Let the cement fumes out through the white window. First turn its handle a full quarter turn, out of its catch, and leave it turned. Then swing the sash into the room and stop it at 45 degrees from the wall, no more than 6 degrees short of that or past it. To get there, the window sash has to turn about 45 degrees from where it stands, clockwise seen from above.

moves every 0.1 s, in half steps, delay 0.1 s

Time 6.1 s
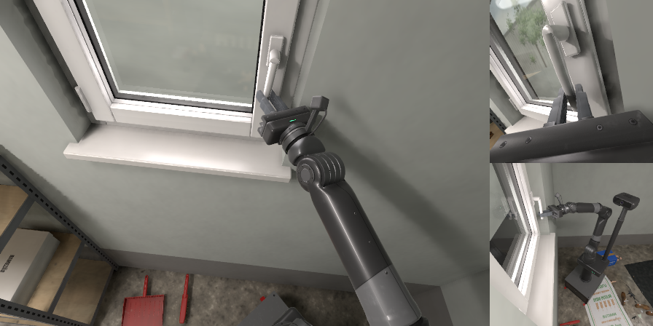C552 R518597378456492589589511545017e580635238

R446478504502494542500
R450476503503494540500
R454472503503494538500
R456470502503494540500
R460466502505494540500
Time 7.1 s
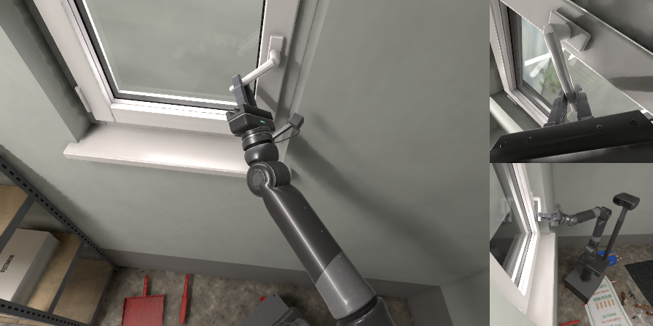C552 R504589379470461587563561549017e571633244

R478452500508494541500
R482452499508496541500
R486450501508496541500
R490450500508496541500
R494450499507496539500
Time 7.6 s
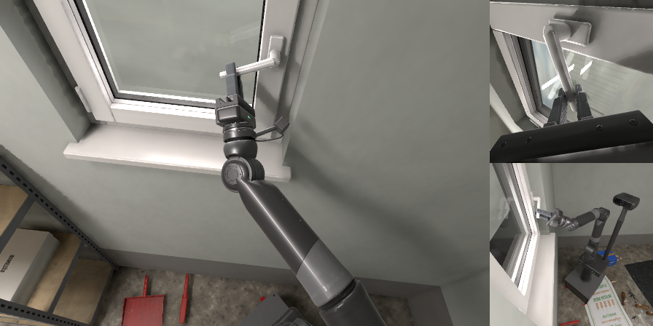C552 R500581379488449585535578552017e566631251

R498450498509496539500
R500452498509496535500
R504456499508498531500
R504462499508498523500
R506468499507498517500
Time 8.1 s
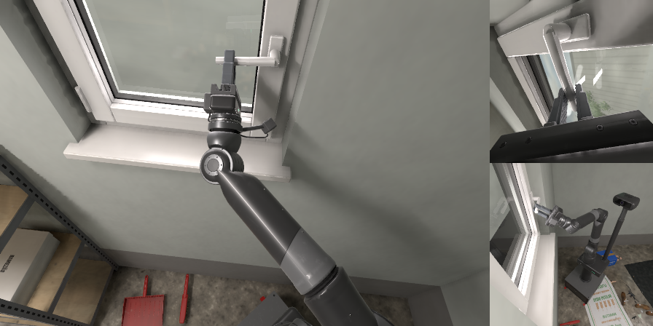C552 R499574379503445584511583554017e561631257

R507462503
hold
hold
hold
R505476493506500501500
R503478483506502499500
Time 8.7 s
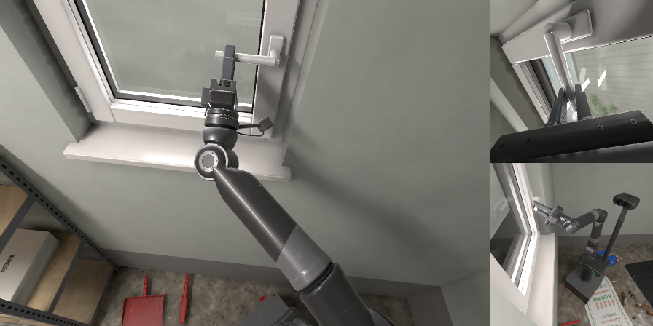C552 R499572379507445583505583555017e560630259

R497484462506506497500
R494488444506508497500
R487490431505508495500
R482492424503510493500
R476494417500512492500
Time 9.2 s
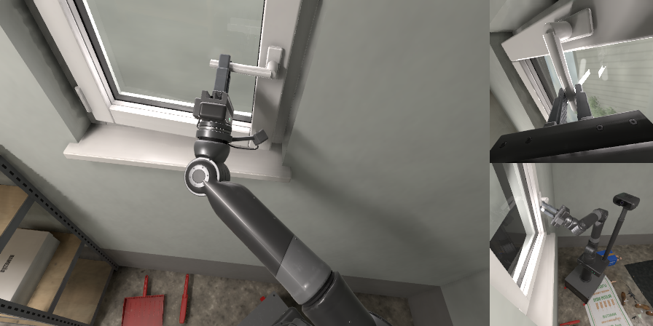C552 R496572369511443581512582556017e562631255

R470496414500512492500
R466498417501510494500
R462498418499510492500
R459498422499512492500
R455498423499512494500
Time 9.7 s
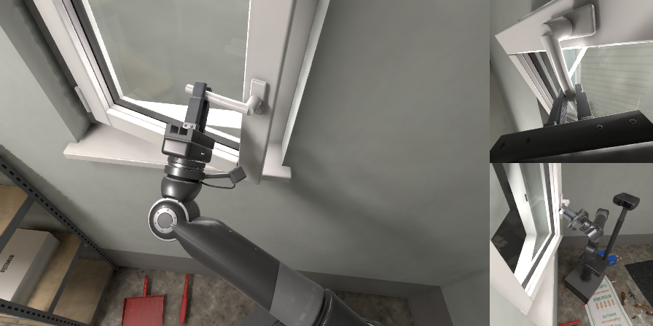C552 R487572347517442580525581553017e563631253

R451498424497512494500
R447498425497510493500
R444498429497510493500
R443498435497510494500
R444498441497510494500
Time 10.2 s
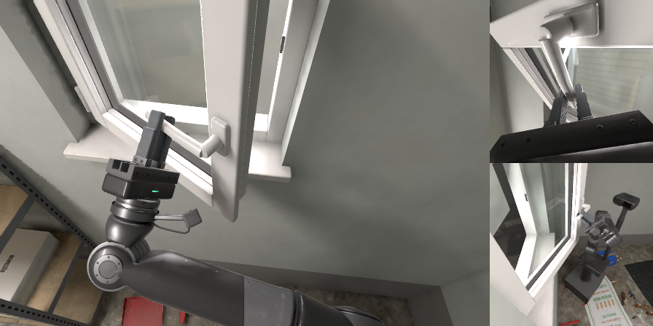C552 R473572328523443579538580547017e554631259

R448498449497508494500
R453498458499506494500
R461498465499504496500
R473500475499502496500
R483500483500500498500
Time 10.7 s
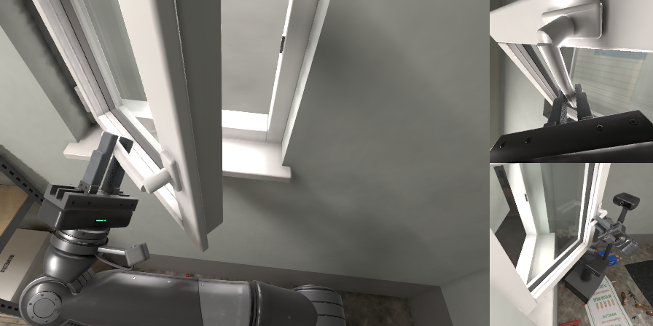C552 R460572316529444577546579540017e539632267

R492500489
hold
hold
R502494500500500500500
hold
hold
hold
R502494502
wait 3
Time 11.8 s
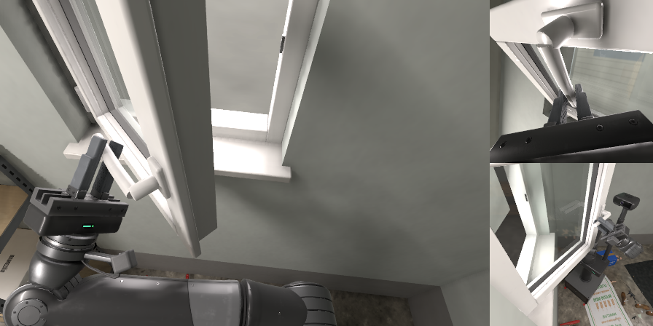C552 R458572314530444577547579539017e537633268

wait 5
R502500500500500500516
hold
hold
R498500500
hold
hold
R495508493500498498508
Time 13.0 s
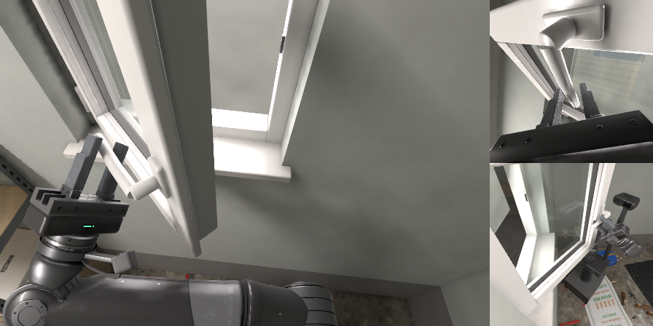C552 R458572314530444577547579539033e537633268

R487522476497492496500
R480538457495488495515
R475552446493488493500
R473564444493486493521
R477570445493486493500
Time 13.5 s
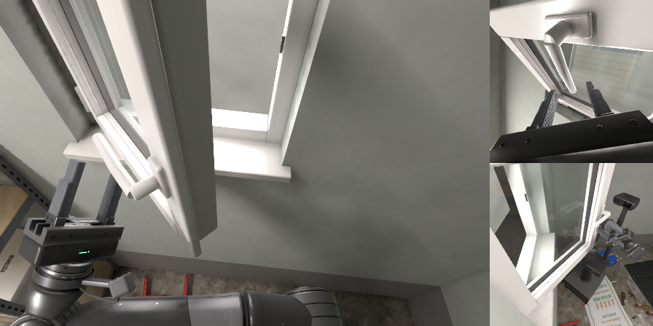C552 R454580306522446581547579540056e539632266

R481566455491488494500
R486552470493490495500
R491534483495494497500
R497514493
hold
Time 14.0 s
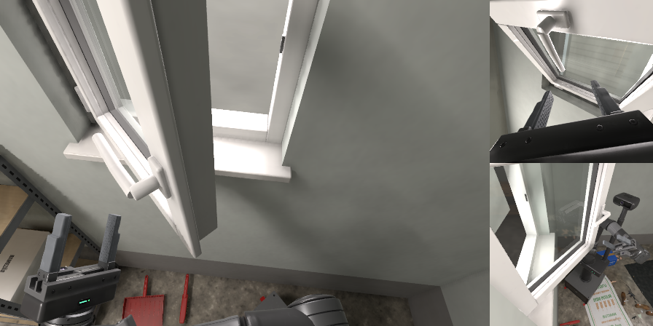C552 R450594296511450586547579540071e542632263

hold
hold
hold
R500500500
hold
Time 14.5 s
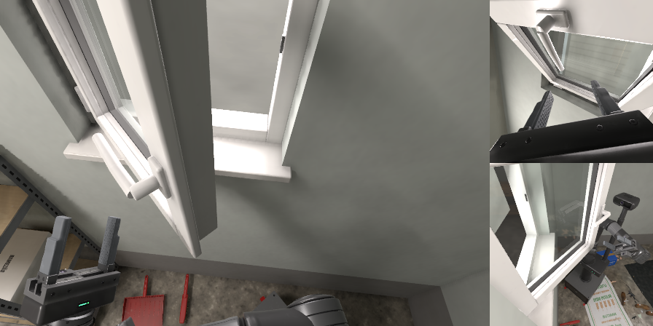C552 R449595295511450586547579540071e542632263

hold
hold
hold
hold
hold
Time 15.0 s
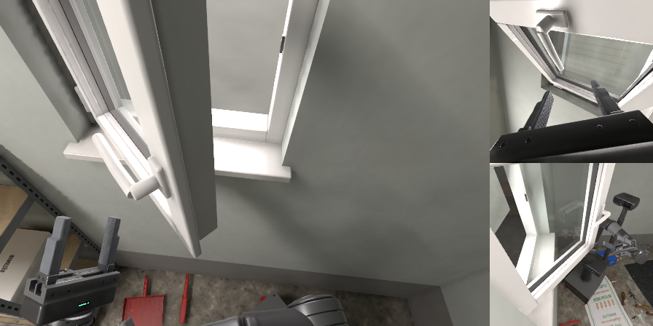C552 R449595295511450586547579540071e542632263

done
